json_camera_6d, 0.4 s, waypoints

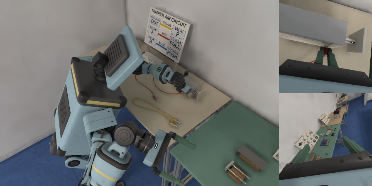R 145 220 637, 89 43 -12, -44 77 -47, 110. L 327 -9 1433, 45 38 81, 61 54 -59, 13. Base. Camera 1065, -4 -71 -70
{"right": {"position": [0.145, 0.220, 0.637], "rotation": [0.109, -0.477, -0.872, -0.436, 0.766, -0.473], "gripper": 0.110}, "left": {"position": [0.327, -0.009, 1.433], "rotation": [0.657, -0.754, -0.012, 0.606, 0.538, -0.586], "gripper": 0.013}, "base": [0.000, 0.000, 0.000]}

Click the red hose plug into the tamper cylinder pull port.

{"right": {"position": [0.144, 0.220, 0.637], "rotation": [0.108, -0.477, -0.872, -0.436, 0.766, -0.473], "gripper": 0.110}, "left": {"position": [0.325, -0.008, 1.433], "rotation": [0.658, -0.753, -0.007, 0.609, 0.538, -0.583], "gripper": 0.000}, "base": [0.000, 0.000, 0.000]}
